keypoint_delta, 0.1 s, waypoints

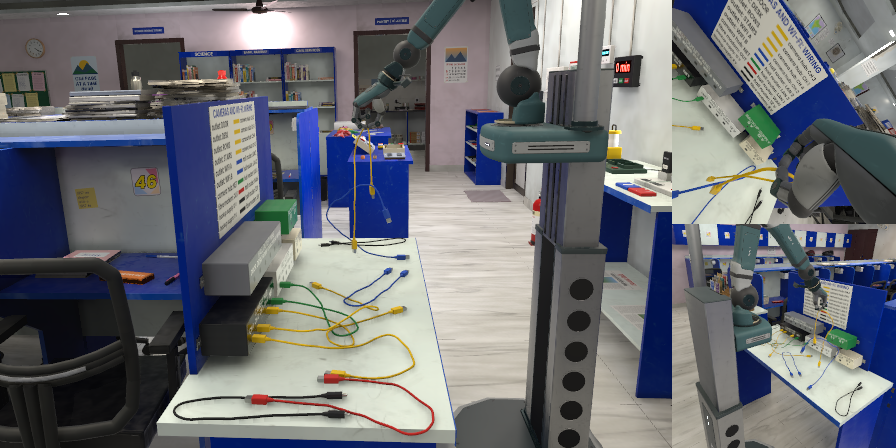R 88 128 1629, 1 99 16, -100 0 4, 0, tips 18 39 107, 19 52 108, 7 45 63. Base. Camera 546, -1 24 97, 100 3 0

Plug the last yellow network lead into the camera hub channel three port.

R499500499501500501501500501t500506497i500495497m500500501 B500500500
